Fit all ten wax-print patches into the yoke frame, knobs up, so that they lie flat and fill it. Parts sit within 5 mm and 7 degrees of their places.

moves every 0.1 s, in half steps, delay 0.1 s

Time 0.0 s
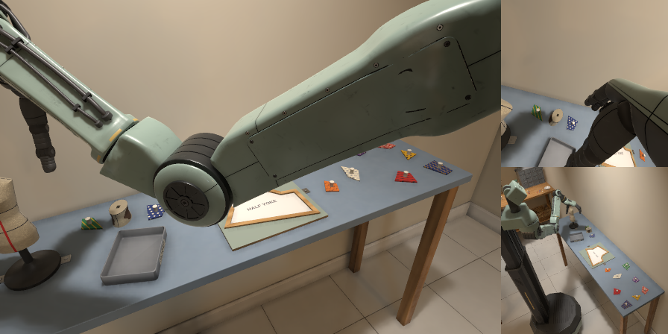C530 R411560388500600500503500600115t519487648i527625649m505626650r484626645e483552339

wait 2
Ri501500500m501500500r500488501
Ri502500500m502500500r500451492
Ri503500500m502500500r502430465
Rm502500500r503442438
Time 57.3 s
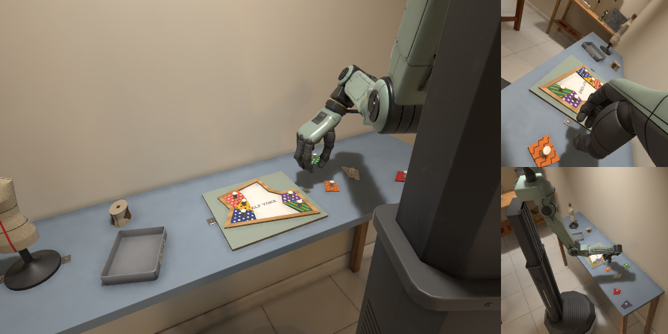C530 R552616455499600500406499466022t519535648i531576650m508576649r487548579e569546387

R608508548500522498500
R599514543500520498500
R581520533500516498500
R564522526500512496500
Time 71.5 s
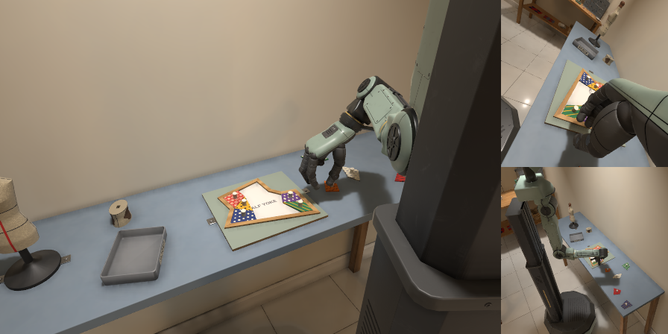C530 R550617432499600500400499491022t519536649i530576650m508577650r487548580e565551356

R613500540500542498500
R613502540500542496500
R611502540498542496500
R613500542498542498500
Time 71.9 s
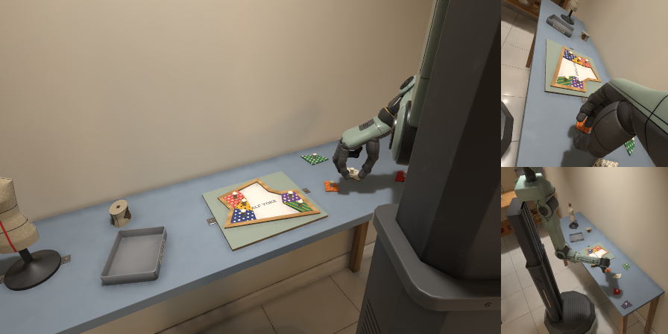C530 R574616441499600500403499523022t519536649i530576650m508577650r487548580e568551361

R613500540500542498500
R613500540500542496500
R613500540500542496500
R613500540500542498500
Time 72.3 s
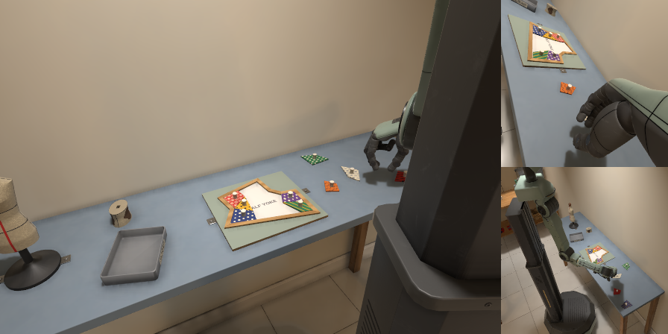C530 R599616450499600500415499553022t519536649i530576650m508577650r487548580e575550369

R613502540500542498500
R613500542500542496500
R611500540500542496500
R609502540500540498500
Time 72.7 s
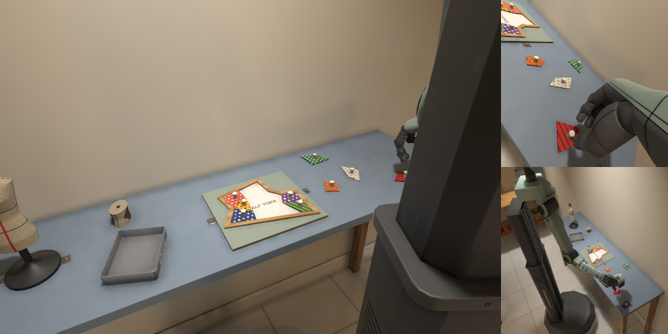C530 R627617459499600500439500579022t519536649i530576650m508577650r487548580e589545379

R601510537500538498500
R590516532500534498500
R572520526500528498500
R554520521500520496500
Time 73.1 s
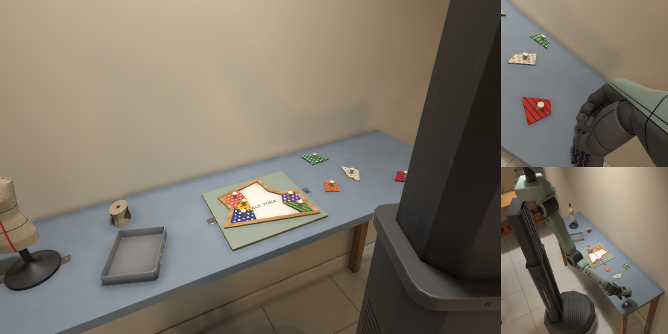C530 R645619466499600499459500591022t519536649i530576650m508577650r487548580e599541385

R539518515500514496500
R525512510500510498500
hold
R502502500
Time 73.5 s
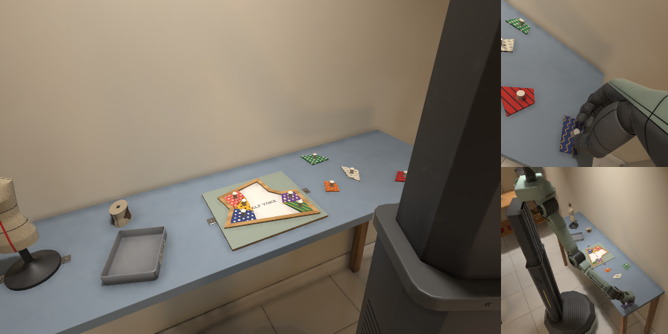C530 R652622469499600499468500595022t519536649i530576650m508577650r487548580e605537390

hold
hold
R498510502
R498522502t501502500i500499500m500498500
R500528502t501503500m500499500
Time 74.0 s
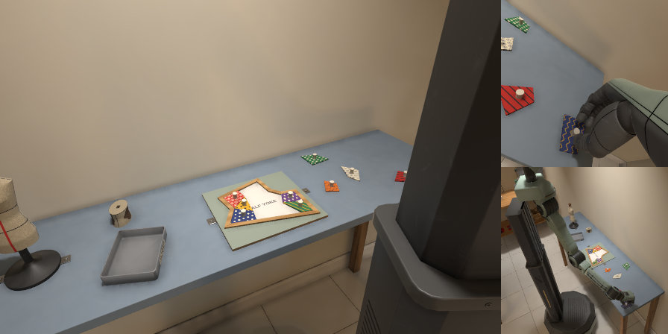C530 R652624469500600499468500595022t519536649i530576650m508577650r487548580e606536390

R500526502r500500498
R500518500t500503500i500498500m500497500r500500501
R500510498t500505500i500495500m500495500r500500501
Rt500505500m500495500r500500501
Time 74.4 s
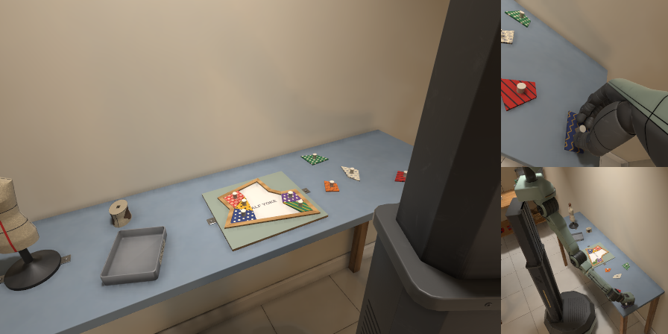C530 R652629469500600499468501595017t520539649i530575650m508575650r487548579e608534392

R500500500t500505500i500495500m500495500
Rt500505500i500495500m500495500
Rt500505500i500495500m500495500
Rt500502499i500499499m500499499
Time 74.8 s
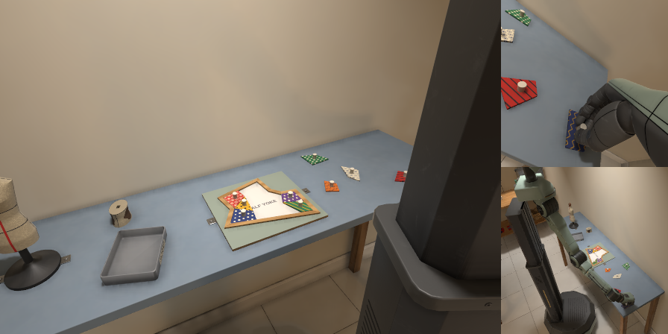C530 R652629469500600499468500595005t520544649i531569650m508569650r487548580e608534392

Rr500500498
R500498500
R498482500502502500500r500500498
R492466499i500499500
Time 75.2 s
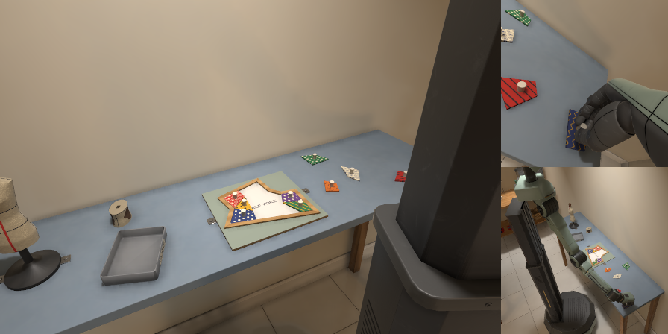C530 R652629469500600500468500595005t520545649i531569650m509569650r487548578e607535391

R478460496500506500500
R464460497498510500500
R452464494500514500500
R436472492500520500500
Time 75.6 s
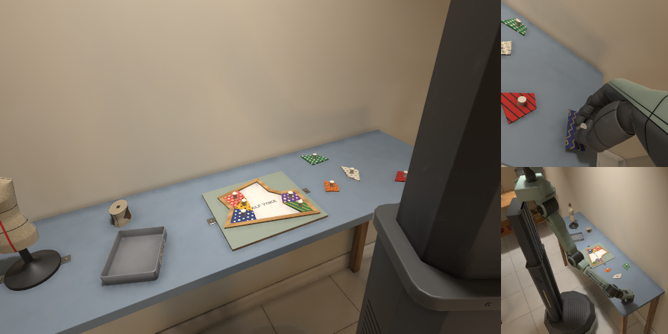C530 R648621468500600500472500596005t520545649i531569650m509569650r487548578e599540386

R420484491500524500500
R408490492500528500500
R392496490500532500500
R384500490500534500500
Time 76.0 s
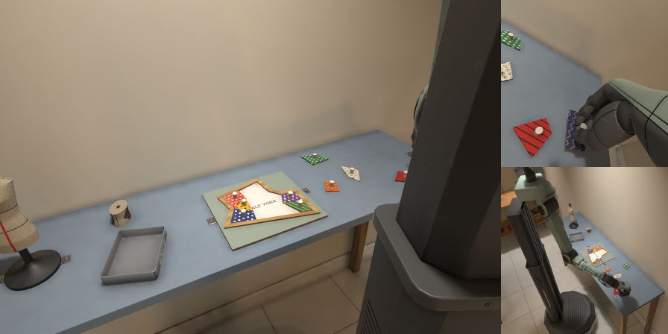C530 R629616466500600500493500600005t520545649i531569650m509569650r487548577e577549370

R390502490500532500500
R400500491502530502500
R410500492502528502500
R418502495500526502500
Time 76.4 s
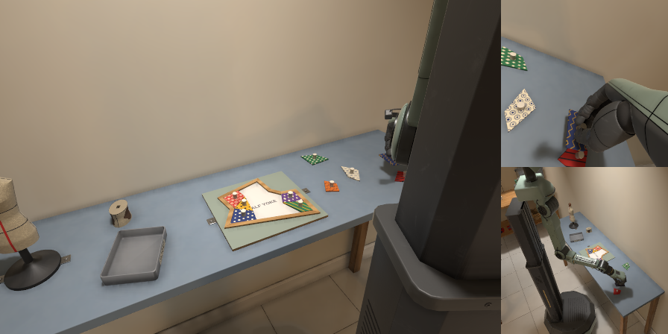C530 R605616464500600500518500598005t520545649i531569650m509569650r487548577e565551356

R420502495500526502500
R420500495500526500500
R418500493500524500500
R418500493502524502500
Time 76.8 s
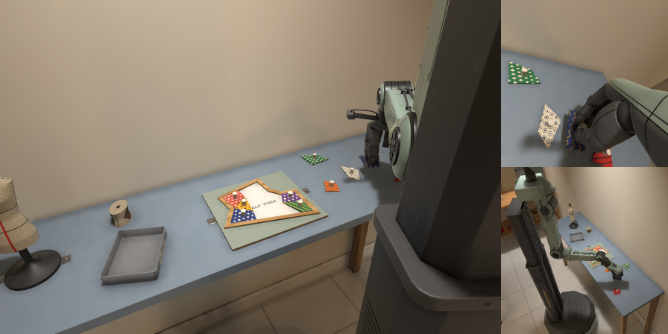C530 R588616463501600500537500593005t520545649i531569650m509569650r487548577e564551348

R418502491502524502500
R417500491500524502500
R415500490500522502500
R411500488500522502500
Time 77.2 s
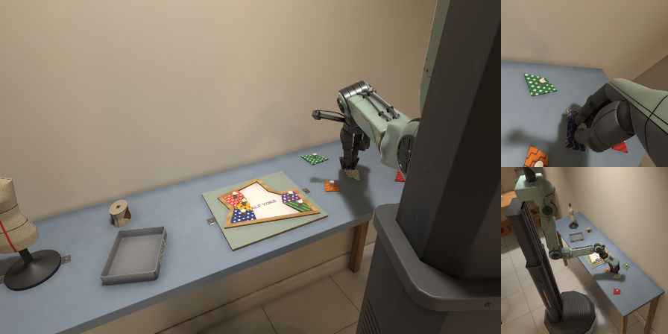C530 R569616460501600500553499585005t520545649i531569650m509569650r487548577e567551347

R409502486498522502500
R405502484498524502500
R399500483498524502500
R393500484498524502500
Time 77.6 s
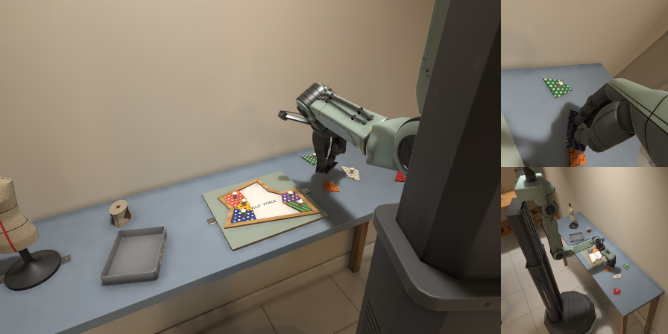C530 R549616457501600501567499574005t520545649i531569650m509569650r487548577e566551354

R387502482498526502500
R381502481498528502500
R379500481498530504500
R383502480498532504500
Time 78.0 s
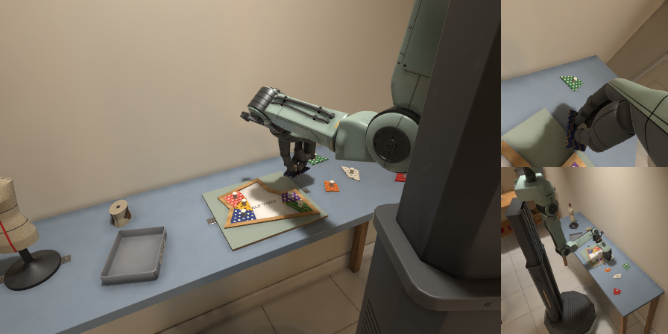C530 R524616453501600501581498559005t520545649i531569650m509569650r487548577e555550367

R393508480496534502500
R409516484496534502500
R429524486496530504500
R451530490498524502500
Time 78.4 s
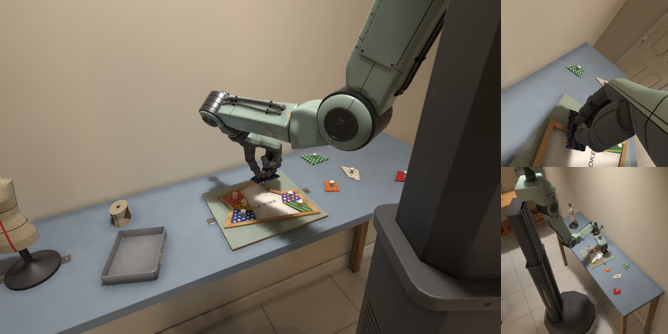C530 R504618449501600501592498540005t520545649i531569650m509569650r487548577e541546377

R476530494498512502500
R492524497498504502500
hold
R500502502
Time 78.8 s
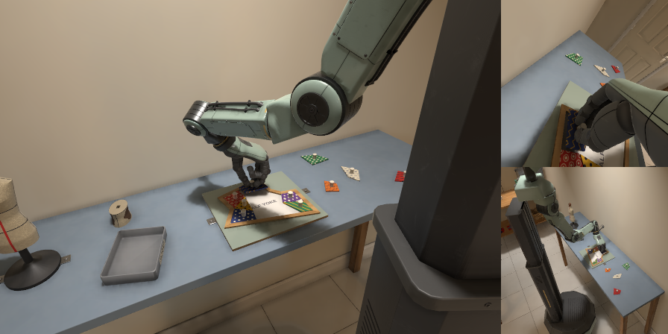C530 R497625447501600500596499529005t520545649i531569650m509569650r487548577e532542382

hold
hold
R500504500500502502500
R498508502
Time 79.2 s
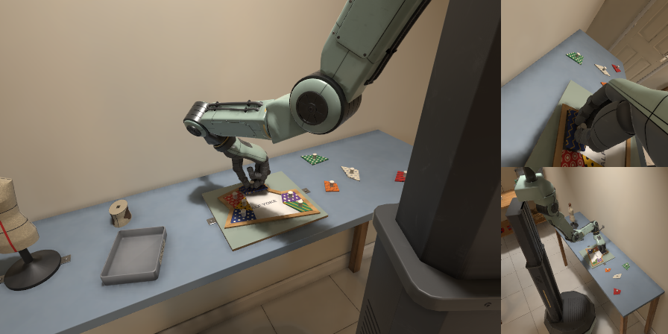C530 R497625447500600500596500529005t520545649i531569650m509569650r487548577e532542382

R498510502500502500500
R500510500r500500499
R500508500t500501500
R500504502t500499500i500501500m500501500r500500501
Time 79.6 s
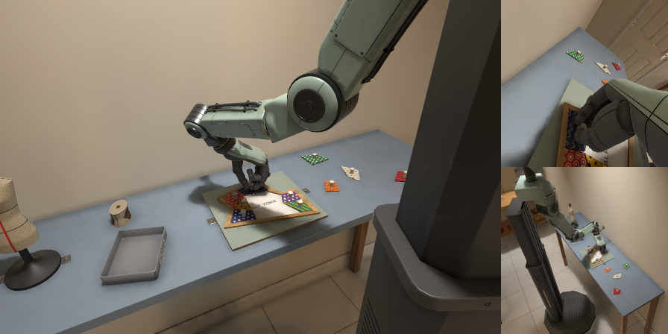C530 R496627447500600500596500528005t520545649i531569650m509569650r487548577e531541384

R502502502r500500501
R502504500t500498500i500501500m500501500
R500502500i500502500m500501500
Rt500496500i500504500m500504500
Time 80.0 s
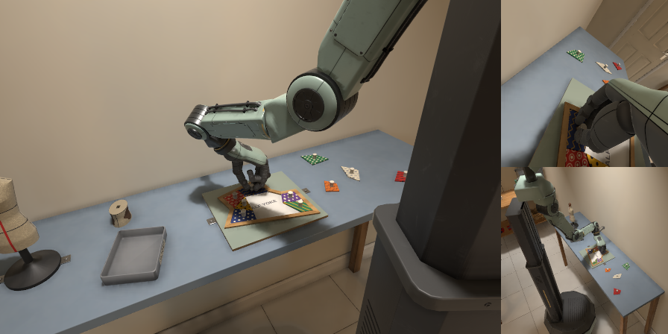C530 R497628448500600500596500528007t520544648i531570650m509570650r487548578e531541384

R500500500t500493500i500504500m500505500
R500498500t500492500m500503500r500500501
Rt500493500r500500502
R500498500t500498500
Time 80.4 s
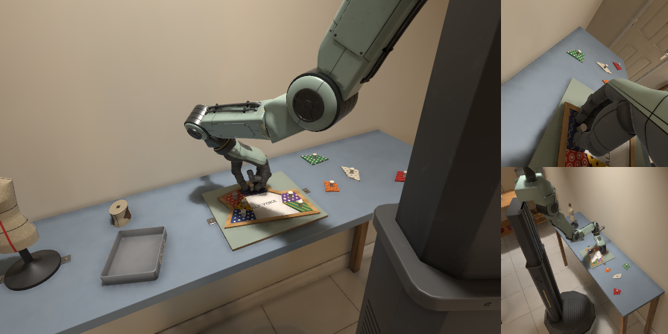C530 R496627448500600500596500528019t519537648i531574650m509574650r487548578e531541384

Rt500501500
Rt500502500
R500496500t500500501i500502500m500502500
R502482500t500499500
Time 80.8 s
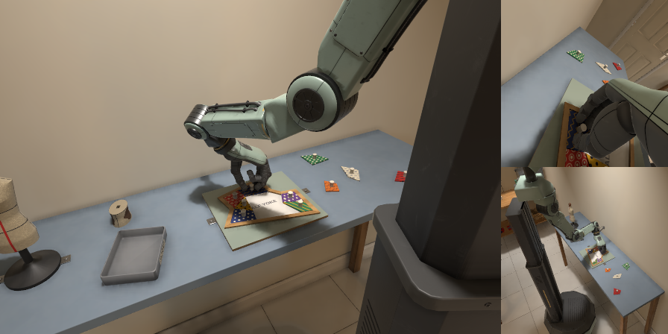C530 R496627448500600500596500528019t519536649i531575650m509575650r487548580e531541384

R506466503500494500500t500499500i500502500
R519460514500478500500
R534460527500460500500
R547472536500446500500
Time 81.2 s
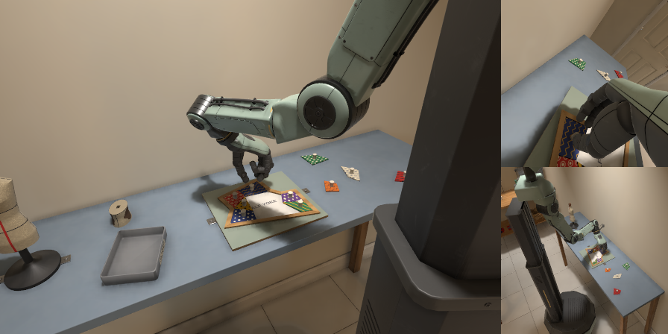C530 R500619451500600500590500543022t519536649i531576650m509576650r487548580e539545379

R556484543500438500500
R558492545502434500500
R556496543502434500500
R553500541502438500500
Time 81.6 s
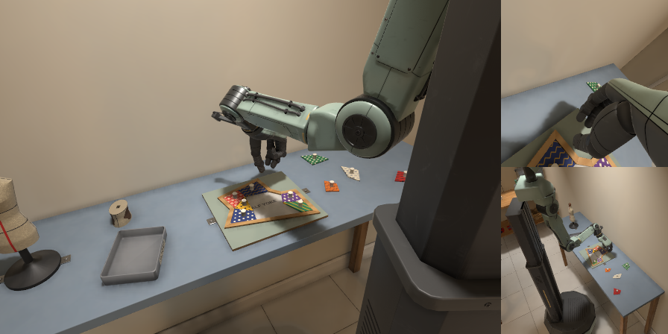C530 R512616460500600499560501580022t519536649i531577650m509576650r487548580e554550369

R549500538502444500500
R545500536504448500500
R541500532504452500500
R538502529502456500500
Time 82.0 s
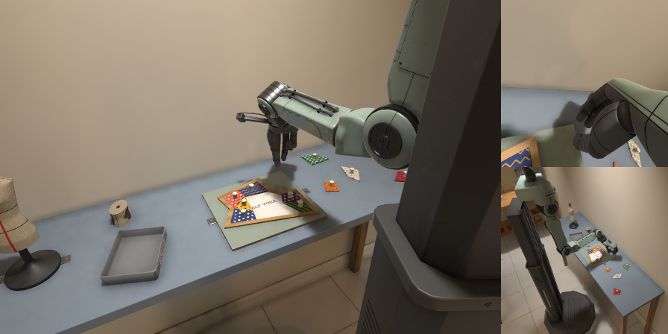C530 R522616468500600499523501597022t519536649i531577650m509576650r487548580e561551363

R536502527502458500500
R536500529502460500500
R536500527502460500500
R534500527500462500500
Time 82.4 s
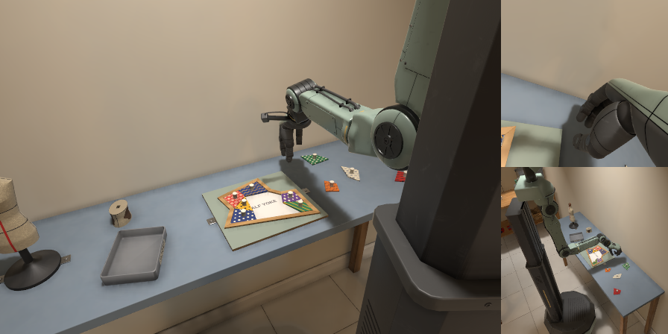C530 R529617474500600499496501600022t519536649i531577650m509576650r487548580e563551363

R532498527500462500500
R534500527500460500500
R536502525500460500500
R536500527502460500500
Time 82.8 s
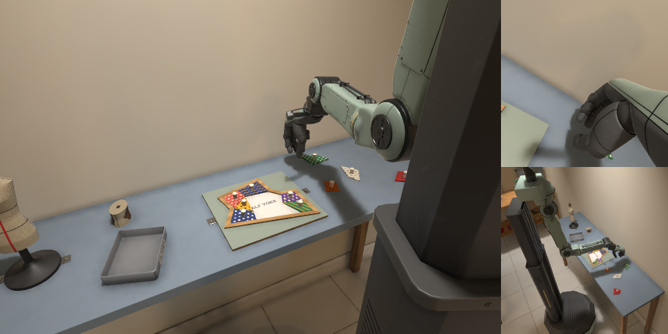C530 R536617480500600499466501594022t519535649i531577650m509576650r487548580e563550367

R536500527502460500500
R536504529500458500500
R539510532500452500500
R543514534500450500500
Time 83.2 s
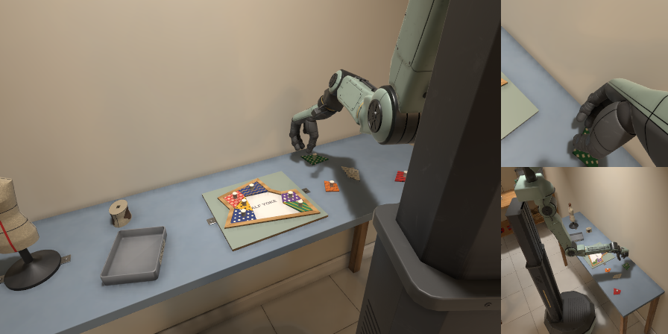C530 R544617486500600500438500579022t519536649i531577650m509576650r487548580e565549378

R541516534500452498500
R537518531500456498500
R530516523500464500500
R523510516500474500500
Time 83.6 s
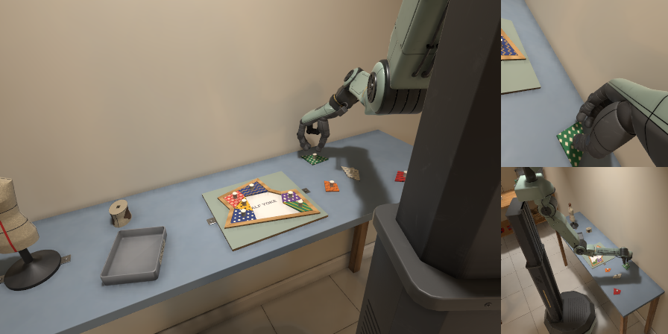C530 R553622493500600500413500550022t519536649i531577650m509576650r487548580e571541401

R513506509500486500500
R504502502
hold
hold
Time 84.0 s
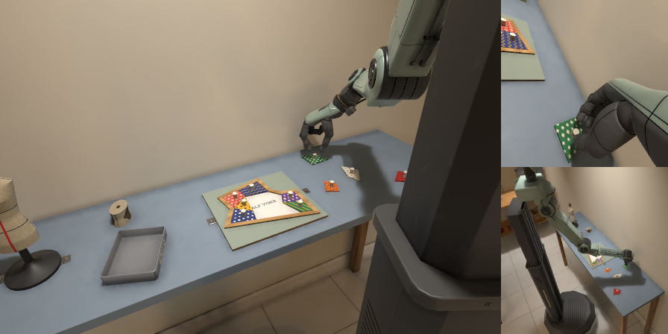C530 R555623495499600500410499544022t519535649i531577650m509576650r487548580e573538405

R500512500
R500524500t500502500i500499500m500498500
R500528500m500499500
R500524502r500500498
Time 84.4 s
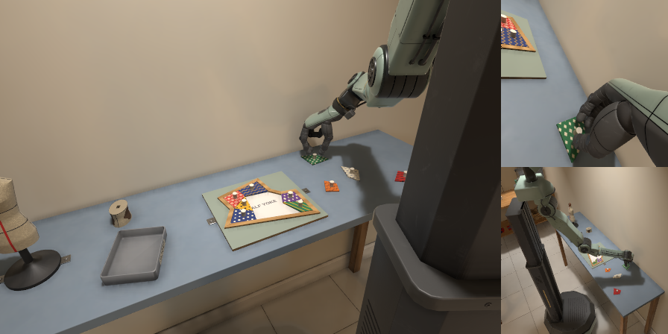C530 R555627495499600500410500545020t519537649i531576650m509575650r487548580e573537407

R500518500t500502500i500498500m500498500r500500501
R500512498t500505500i500496500m500495500r500500501
Ri500495500r500500501
Rt500504500i500495500m500495500
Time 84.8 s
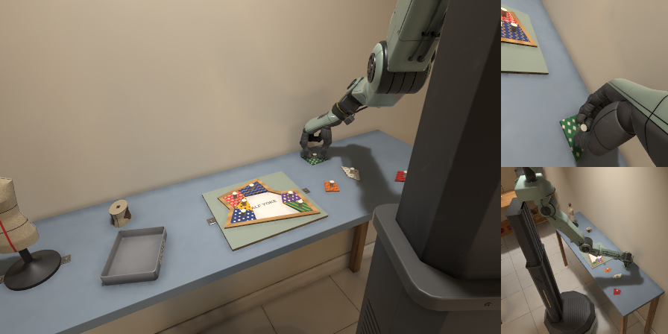C530 R555629494500600500411500545012t520541649i531572650m509571650r487548580e573536408

Rt500504500i500495500m500495500
Rt500504500i500495500m500495500
Rt500499500i500495500m499500500
Rt500501500i500498500m499499500
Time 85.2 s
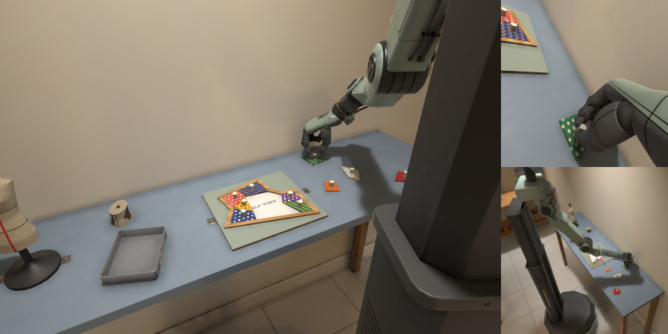C530 R555629495500600500411500545005t520543649i531567650m508568650r487548580e573536408

R498498500t500503499i499500499m500498499r500500499
R498482498r500500498
R496468496500504498500r500500497
R489462487500512498500i500499500
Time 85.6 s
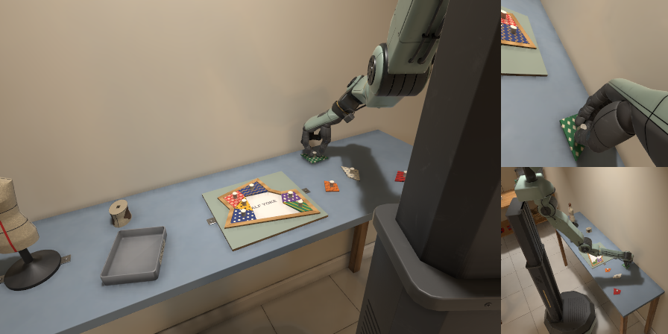C530 R555626494500600500411500546005t520544649i531567650m508567650r487548578e572538405

R480462478500518500500
R475464470500522500500
R465472461500532500500
R458484452500540500500
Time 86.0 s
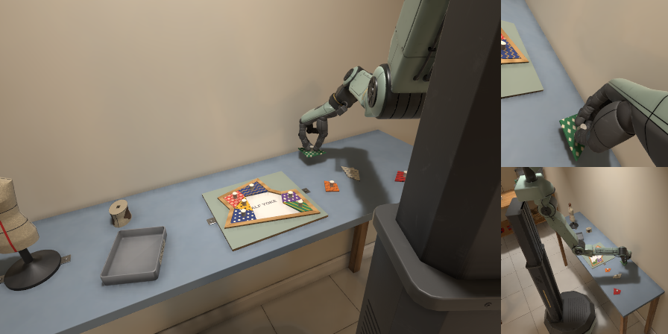C530 R550619489501600500419500558005t520544649i531567650m508567650r487548577e570544394

R455490446500542500500
R455494446500542502500
R456498450500540502500
R456500450500540500500
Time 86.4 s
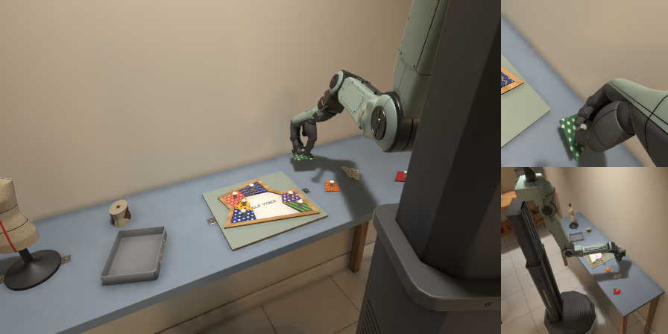C530 R539616476500600500444500583005t520544649i531567650m508567650r487548577e565550369

R458500454500538500500
R462500456500536500500
R464502457500534500500
R464502459500534502500
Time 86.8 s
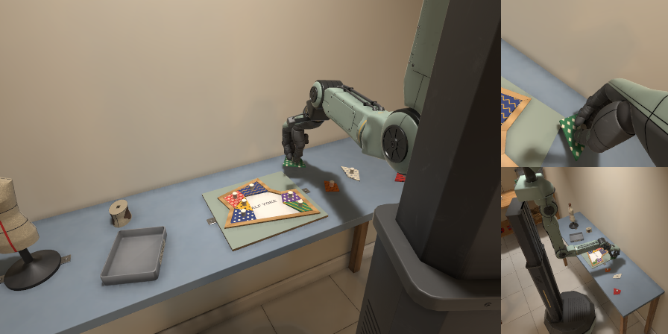C530 R531617466501600500469500595005t520544649i531567650m508567650r487548577e565551356

R462500458500534502500
R462500458500534500500
R464502459500534500500
R464500459500534502500
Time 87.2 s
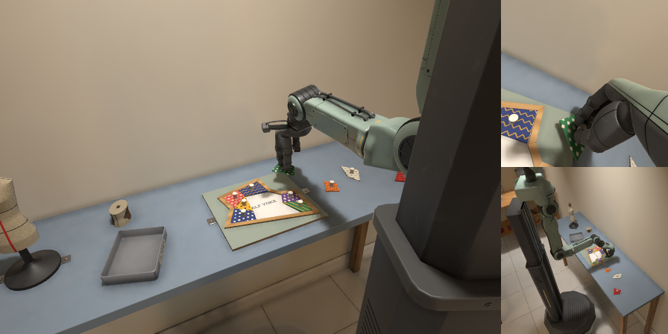C530 R522617457501600500495500600005t520544649i531567650m508567650r487548577e568551351

R462500456498538502500
R458500454498540500500
R456500452498540500500
R454504448498542500500
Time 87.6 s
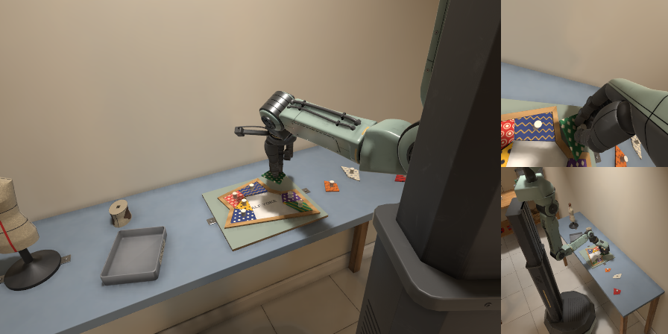C530 R514616447500600500524499597005t520544649i531567650m508567650r487548577e568551353

R449512443498546502500
R451520445498546502500
R460528456498538500500
R473532469498526500500
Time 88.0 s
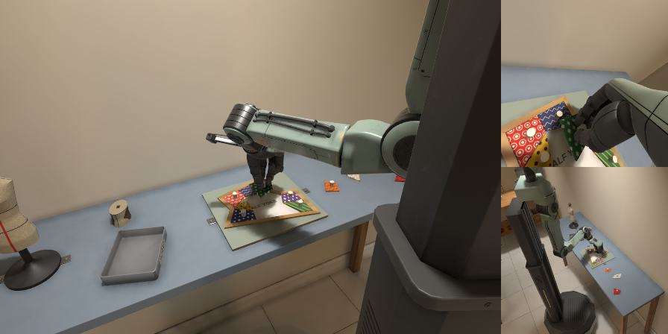C530 R505619436500600501552499586005t520544649i531567650m508567650r487548577e563551357

R487530485
R497522494496504500500
R500510498
hold
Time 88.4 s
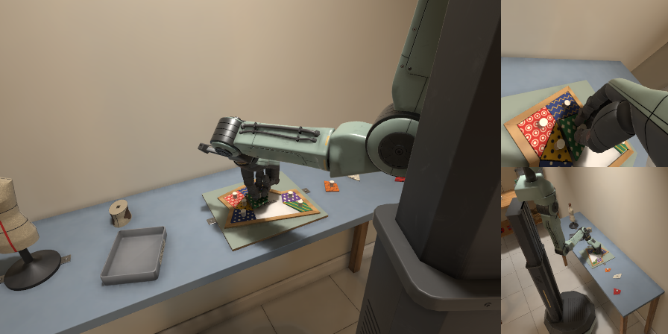C530 R502625433500600500559500581005t520544649i531567650m508567650r487548577e558551360

hold
R500502502
R500506502
R500510500
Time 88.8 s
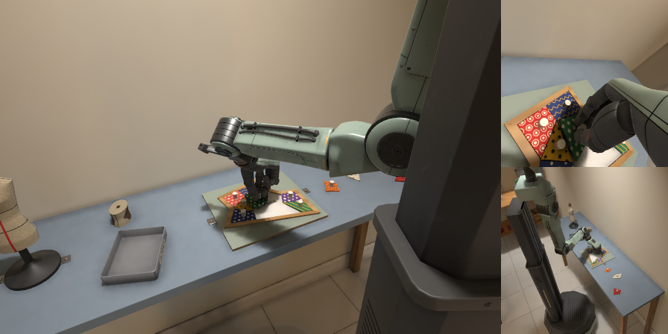C530 R502626433500600500559500581005t520544649i531567650m508567650r487548577e558551360

R500510500
R498506504t500501500m500499500
R497504506t500499500i500501500m500501500
R500504504
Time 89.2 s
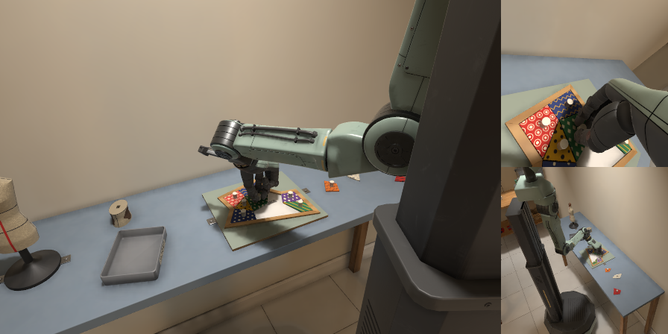C530 R501627434500600500559500581005t520543649i531567650m509567650r487548577e557551361

Rt500499500i500502500m500501500
Rt500499500m500502500
Rt500496500i500503500m500504500
R500498500t500493500i500506500m500507500r500500501
R500496500t500493500m500505500r500500502
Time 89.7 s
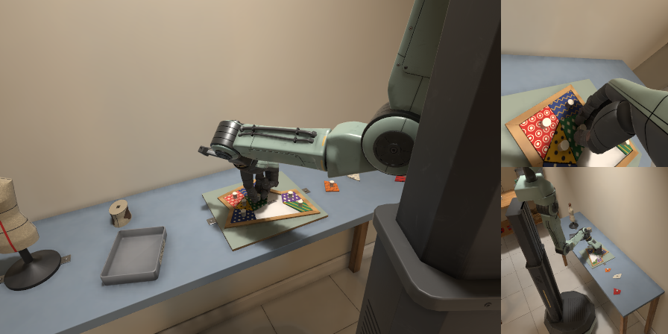C530 R502628434500600500559500581011t520540649i531570650m509571650r487548577e557551361

Rt500497500r500500502
Rt500501500r500500502
hold
hold
R500482500t500499500i500502500m500502500
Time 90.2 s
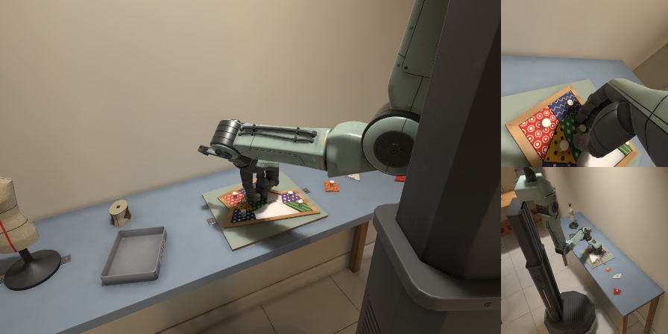C530 R502627434500600500559500581019t520537649i531575650m509575650r487548580e557551361

R506464503
R527458508500502500500
R553462515
R580472523500506500500
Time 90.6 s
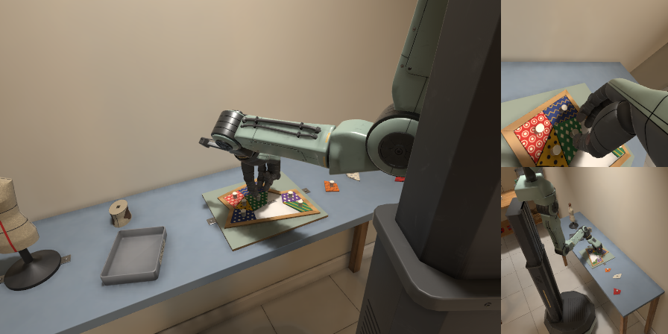C530 R506620435500600500560500580022t519536649i531577650m509577650r487548580e562551358

R602482531500508500500
R611492534502508500500
R615498536502508500500
R613502536502510498500
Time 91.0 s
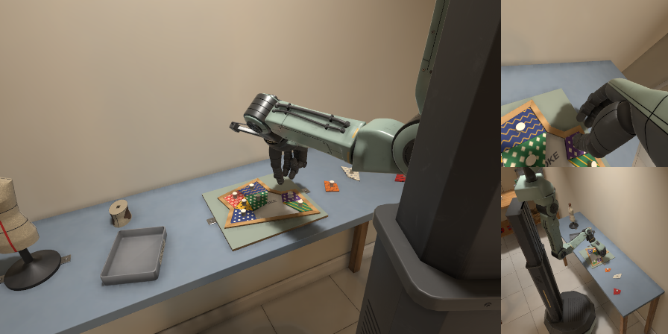C530 R528616442499600499564501577022t519536649i531577650m509577650r487548580e569551351

R611502536502510498500
R609500538502510498500
R609500538502510498500
R611502534500510498500
